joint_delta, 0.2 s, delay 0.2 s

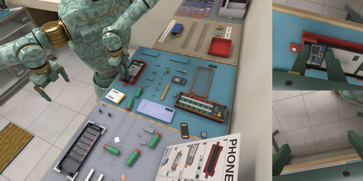R joints 102 90 -66 138 153 -130 67, 342 -359 100, 0 1 -100, -50 87 1, 110. L joints 138 -3 -112 113 125 -75 158, 391 -41 31, 19 6 -98, -48 88 -4, 31. Torso joints 197. Base. Camera 941 -293 610, -56 31 -77, 57 81 -9

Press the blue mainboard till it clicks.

R500499500500500500501500 L475533510478539490443500 B500500500
